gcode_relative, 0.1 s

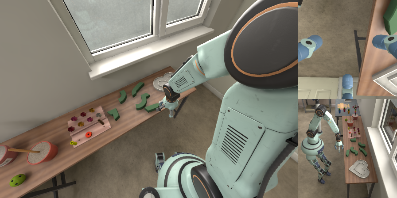R 342 63 153, 6 -9 -99, 100 5 5, 80, tips 0 -48 147, 41 24 147, -41 24 147. Base. Camera 41 208 763, 53 -1 -84, -3 -100 0

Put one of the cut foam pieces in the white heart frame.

G91 G1 X5.7 Y3.1 Z-6.1 A2.0 B-0.7 C-3.7 S79.8
